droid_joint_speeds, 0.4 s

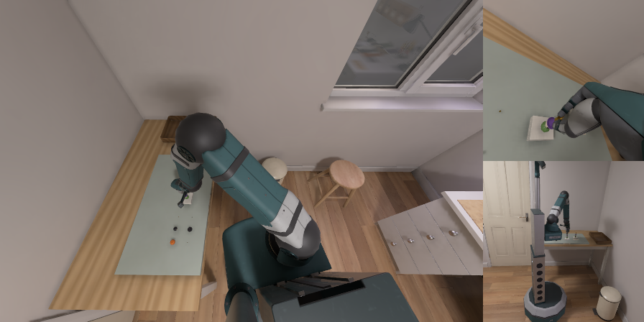R joints -47 44 120 -21 0, 396 384 117, 0 0 -100, 68 73 1, 1, tips 15 35 124, 16 59 126, 6 45 65. Torso joints 751. Base. Camera 10 159 892, 55 -11 -83, -20 -98 0

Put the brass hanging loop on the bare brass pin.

[0.00, 0.00, 0.00, 0.00, 0.00, 0.92, 0.000, -0.017, 0.001, -0.003, 0.017, 0.001, 0.000, 0.000, 0.000, 0.000, 0.000, 0.000, 0.000]
